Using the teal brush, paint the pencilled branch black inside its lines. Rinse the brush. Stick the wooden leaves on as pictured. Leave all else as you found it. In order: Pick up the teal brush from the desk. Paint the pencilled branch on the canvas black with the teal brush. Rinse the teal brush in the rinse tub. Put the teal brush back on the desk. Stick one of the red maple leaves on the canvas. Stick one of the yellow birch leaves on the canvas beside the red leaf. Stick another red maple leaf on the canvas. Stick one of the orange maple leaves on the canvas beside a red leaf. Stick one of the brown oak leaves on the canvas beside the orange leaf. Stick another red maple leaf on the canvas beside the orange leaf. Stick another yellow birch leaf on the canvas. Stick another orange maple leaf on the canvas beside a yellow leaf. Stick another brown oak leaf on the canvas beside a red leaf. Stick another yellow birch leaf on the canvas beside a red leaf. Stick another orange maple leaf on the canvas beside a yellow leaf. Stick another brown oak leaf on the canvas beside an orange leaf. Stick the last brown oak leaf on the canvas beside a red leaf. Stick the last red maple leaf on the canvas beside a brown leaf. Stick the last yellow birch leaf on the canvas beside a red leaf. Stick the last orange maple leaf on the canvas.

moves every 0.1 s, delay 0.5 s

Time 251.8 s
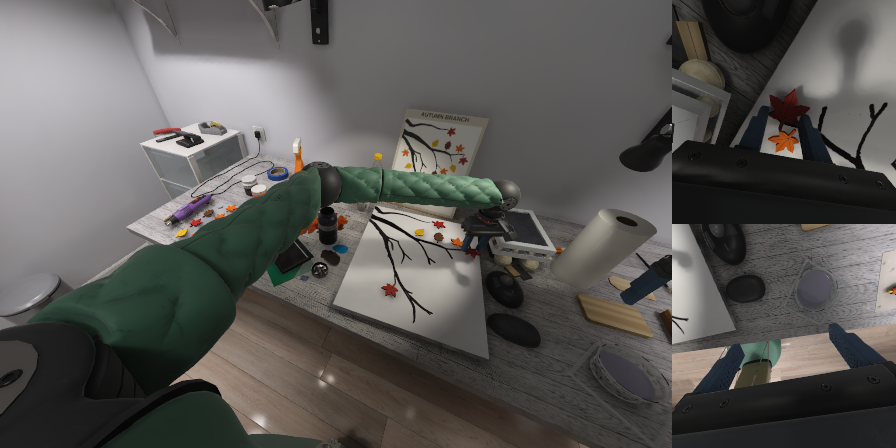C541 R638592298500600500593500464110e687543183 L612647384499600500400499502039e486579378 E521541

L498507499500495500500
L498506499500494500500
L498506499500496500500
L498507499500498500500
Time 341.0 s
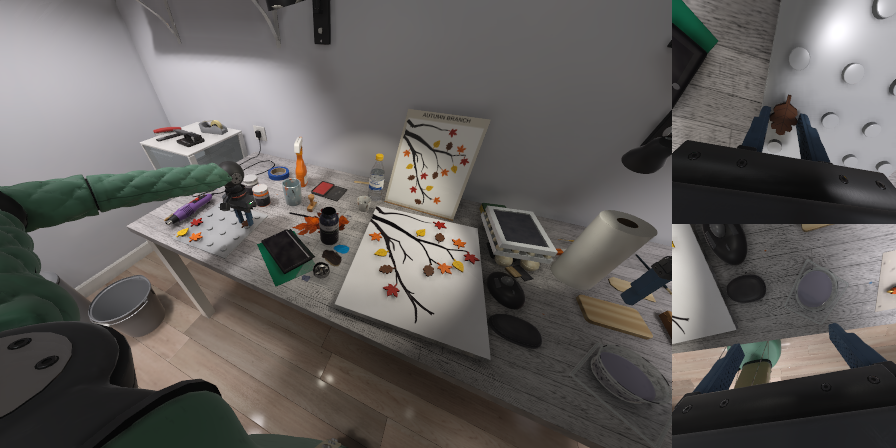C541 R639592299500600500593500464110e689543182 L411652427500600500407500537035e334567331 E521541

L542489469500490500500e511504514
L542492469500489499500e512506515
L543493469500489499500e515506518
L543494468499489500500
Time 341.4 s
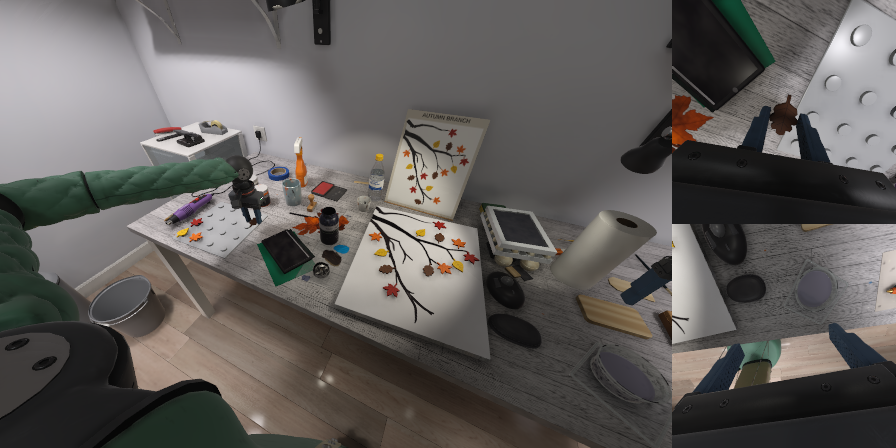C541 R639592299500600500593500464110e689543183 L425644417500600501403500523035e334566331 E521541

L543495468499489500500
L542496469500488500500
L543497469500488500500
L543498469500488499500
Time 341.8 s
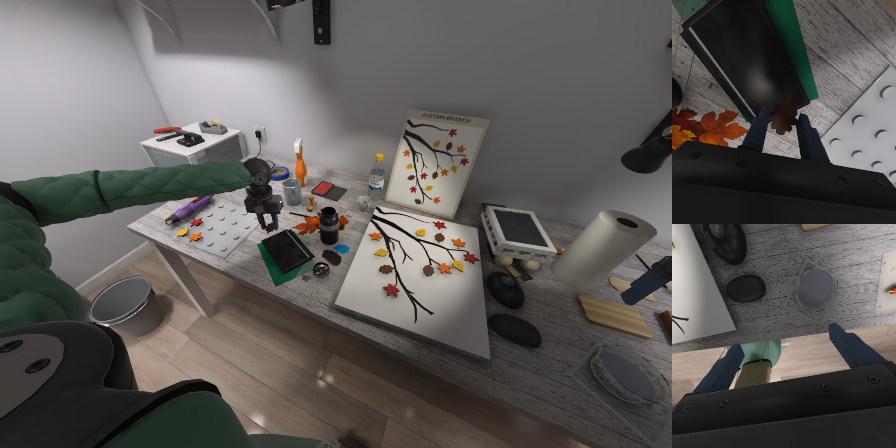C541 R639592299500600500593500464110e689543183 L441640406500600501400500509035e337567336 E521541

L542499469500488499500e528511525
L542499469500488500500
L543498469500488500500
L542499469500489500500
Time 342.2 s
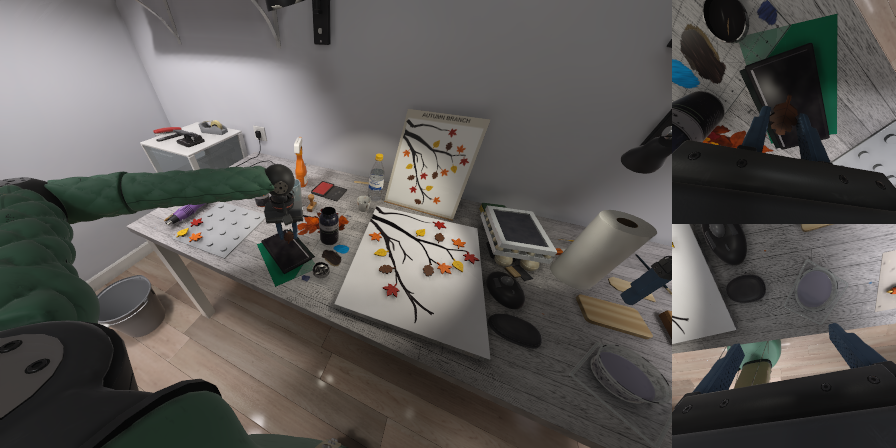C541 R639592299500600500593500464110e689543183 L462638390500600500401500488035e344570344 E521541

L543500468500488500500
L542501469499488500500e542515526
L542502469499488499500
L542503469500488499500
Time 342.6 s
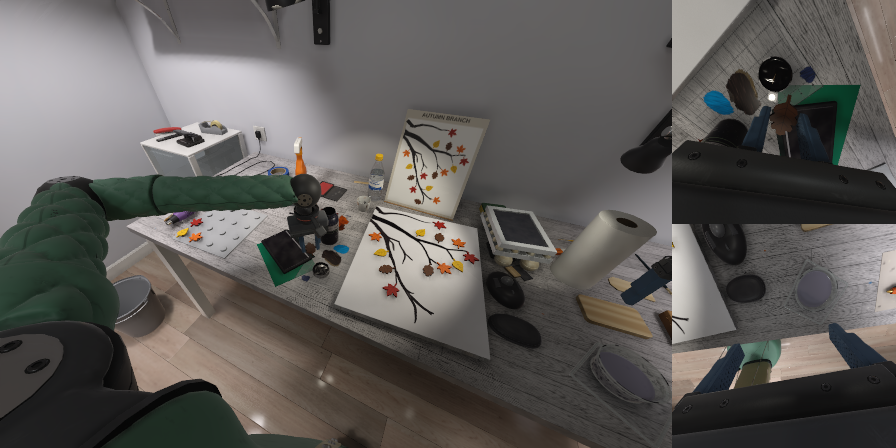C541 R639592299500600500593500464110e689543183 L481638377500600501404500471035e355575354 E521541

L541503469500488500500
L542504469500488500500
L542506469500488499500
L541507469500488499500
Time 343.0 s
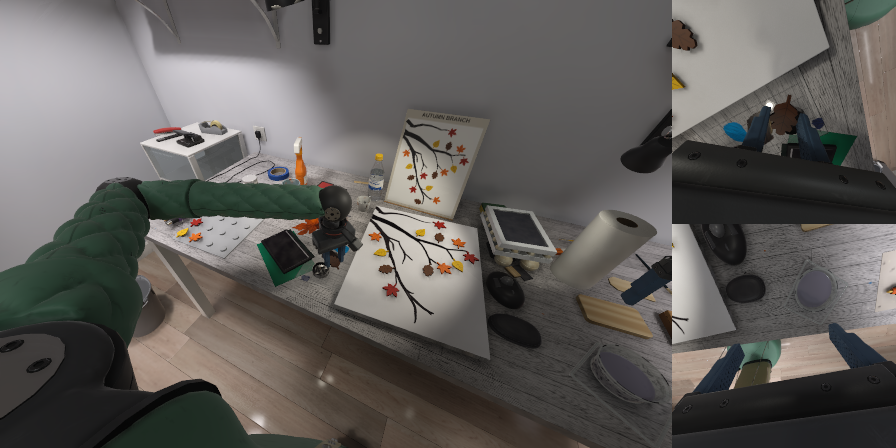C541 R639592299500600500593500464110e688543183 L500639363500600500411500454035e372582365 E521541

L541507469500488500500e555519511
L542508469500488500500
L538508472500489499500
L531507476500491499500
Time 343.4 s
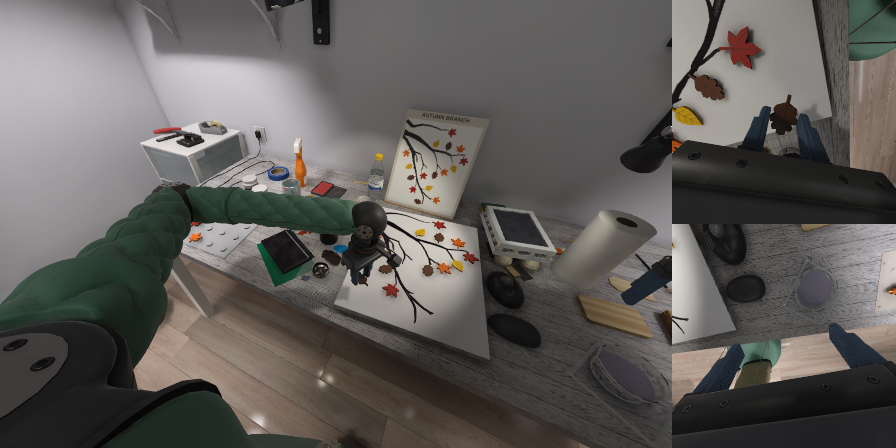C541 R639592299500600500593500464110e688543183 L517640351499600500420500440035e393590374 E521541

L521504484500494500500
L510501491500497500500
L502499497
hold
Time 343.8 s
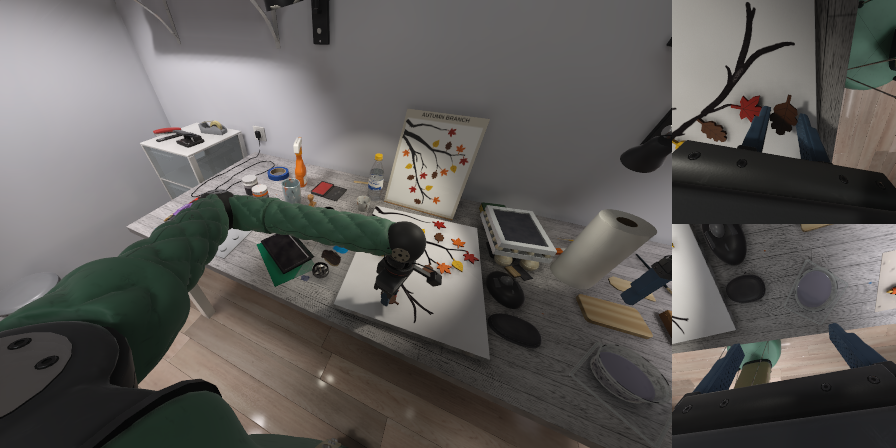C541 R639592299500600500593500464110e688543183 L537645336500600500434500425035e417599378 E521541

hold
hold
hold
L498500500
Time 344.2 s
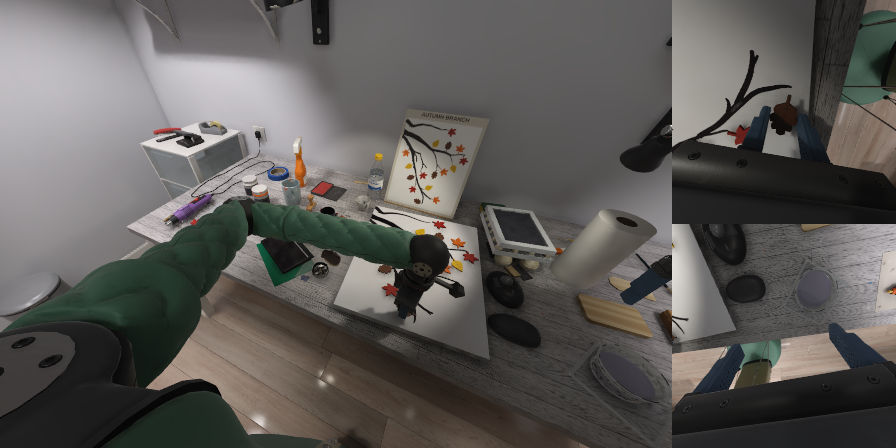C541 R638592299500600500593500464110e688543183 L545647330500600500440500420035e430604378 E521541

hold
hold
hold
L499505499
L499511499
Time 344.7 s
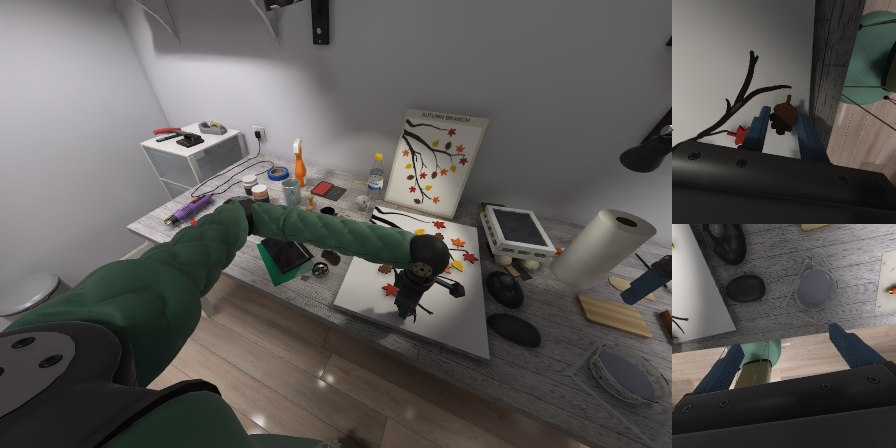C541 R638592299500600500593500464110e688543183 L545647330500600500440500420035e430604378 E521541

L499512499
L499509500
L499507500
L499505499
L499503499
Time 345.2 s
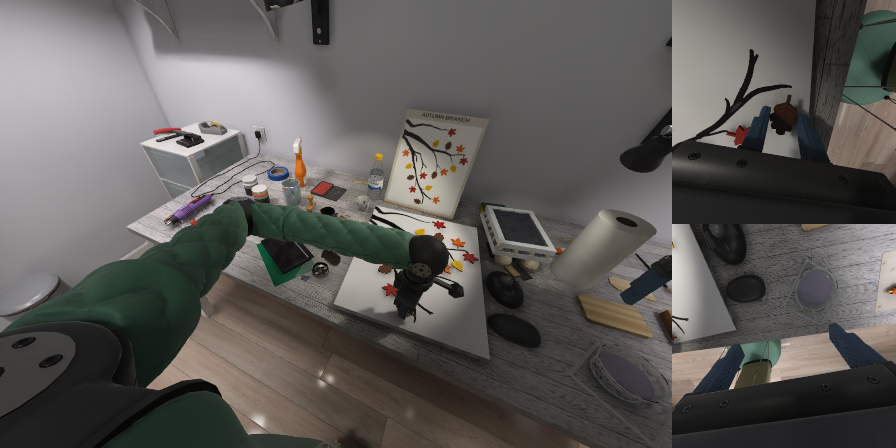C541 R638592299500600500593500464110e688543183 L545648330500600500440500420035e430605378 E521541

hold
hold
L499501499
L499500499500499500510
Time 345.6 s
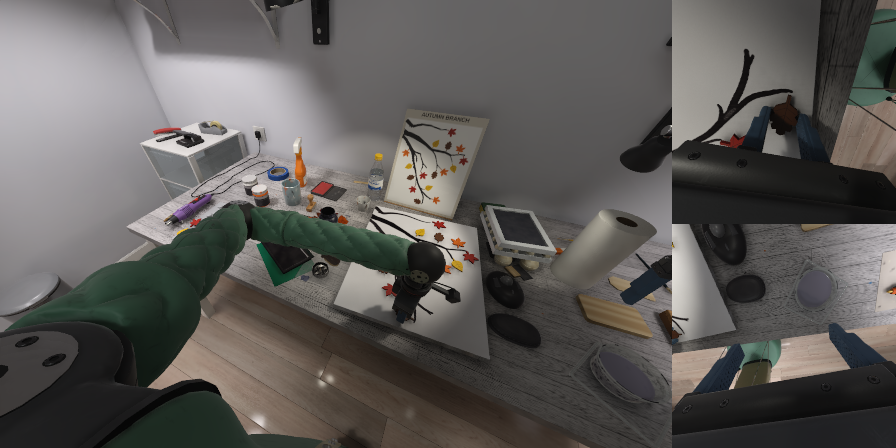C541 R638592299500600500593500464110e688543183 L545653330500600500440500420035e429607377 E521541

hold
L499500499500500499500
hold
L499497500500500500500
L499493500
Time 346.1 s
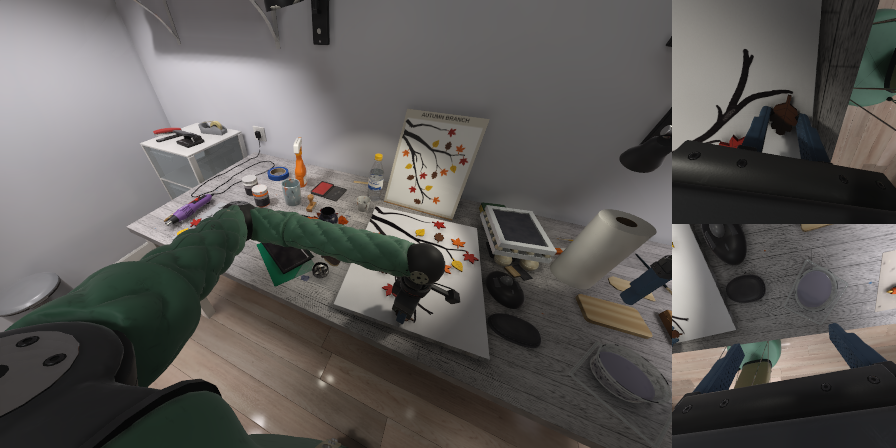C541 R638592299500600500593500464110e688543183 L545653330500600500440500420035e429608377 E521541

L498487500500499500505
L492481503500495500500
L482477508500491500500
L468481515500489500500
